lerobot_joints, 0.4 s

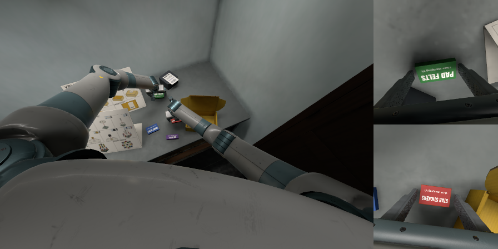R joints 34 -12 -63 55 16 -69 36, 566 173 19, 24 10 -97, 40 -92 0, 90. L joints 64 25 -120 45 72 -30 -116, 760 366 19, 37 12 -92, -30 95 0, 109. Torso joints 930. Base. Camera 118 14 874, 44 8 -90, 18 -98 0
{"right_j1.pos": 33.5, "right_j2.pos": -11.8, "right_j3.pos": -63.1, "right_j4.pos": 54.9, "right_j5.pos": 15.8, "right_j6.pos": -69.4, "right_j7.pos": 36.1, "right_grip.pos": 70, "left_j1.pos": 64.1, "left_j2.pos": 24.7, "left_j3.pos": -120.4, "left_j4.pos": 44.9, "left_j5.pos": 72.2, "left_j6.pos": -29.7, "left_j7.pos": -116.0, "left_grip.pos": 85, "t1.pos": 930.0, "forward.pos": 0.0, "left.pos": 0.0, "turn_left.pos": 0.0}

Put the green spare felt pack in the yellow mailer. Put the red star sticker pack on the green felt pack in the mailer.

{"right_j1.pos": 33.5, "right_j2.pos": -11.8, "right_j3.pos": -63.1, "right_j4.pos": 54.8, "right_j5.pos": 15.8, "right_j6.pos": -69.4, "right_j7.pos": 36.1, "right_grip.pos": 70, "left_j1.pos": 64.4, "left_j2.pos": 25.0, "left_j3.pos": -120.6, "left_j4.pos": 45.7, "left_j5.pos": 71.6, "left_j6.pos": -29.8, "left_j7.pos": -115.2, "left_grip.pos": 85, "t1.pos": 930.0, "forward.pos": 0.2, "left.pos": 0.0, "turn_left.pos": 0.0}
